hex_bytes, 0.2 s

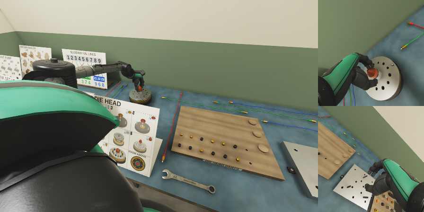R 625 250 138, 1 100 1, 24 -1 97, 31, tips 15 23 124, 24 70 125, 6 70 125, -10 40 66, -21 39 60. L -146 454 710, -1 100 0, -35 0 -94, 38, tips 15 -20 125, 24 -73 125, 6 -74 125, -10 -41 63, -22 -40 57. Base. Head 43 40. Camera 558, -1 66 75, 100 2 0

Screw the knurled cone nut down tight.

800800800800800800AC38008008008008008008008008008008008008008008008027FB7FE7FC80A4909AC80080080080080080080080080080080180C7FC802813800800800800800
